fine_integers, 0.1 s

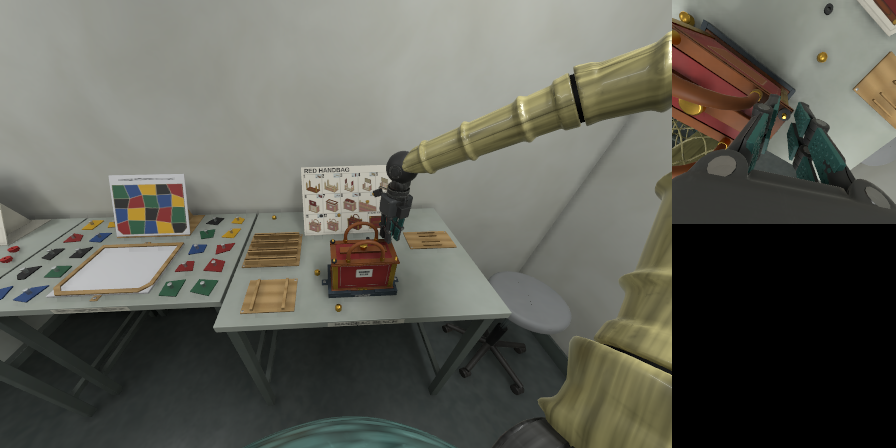R 647 -347 180, 0 0 -100, 14 -99 0, 22. Base. Camera 135 -24 649, 78 -21 -60, -26 -97 0
64668,-34671,18009,-31310,-2248,-81,2198,0,0,0

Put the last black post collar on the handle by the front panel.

65045,-34712,19781,-31318,-2041,-76,2200,12,8,1
